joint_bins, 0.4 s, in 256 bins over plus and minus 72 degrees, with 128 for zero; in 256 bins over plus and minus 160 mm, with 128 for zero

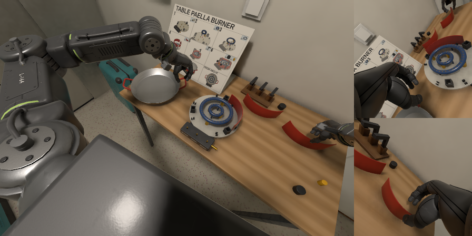R joints 102 62 -122 108 50 -51 75, 548 -307 76, 0 -1 -100, 99 -17 0, 28, tips 12 19 105, 20 59 105, 6 60 105, -8 34 56, -18 33 50. L joints 81 69 -79 120 77 -59 19, 487 217 172, 0 0 -100, -83 56 0, 20, tips 12 -23 104, 20 -55 105, 5 -55 105, -8 -34 55, -18 -33 50. Torso joints 665. Base. Head 29 58. Camera 114 34 541, 47 26 -84, 49 -87 0

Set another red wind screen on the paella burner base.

121 126 128 125 122 131 132 89 128 128 128 128 128 128 128 128 128 128 128 128 128 128 128 128 128 128 128 128 128 128 64 128 128 128 128 128 128 128 128 128 128 128 128 128 128 128 128 128 128 128 128 128
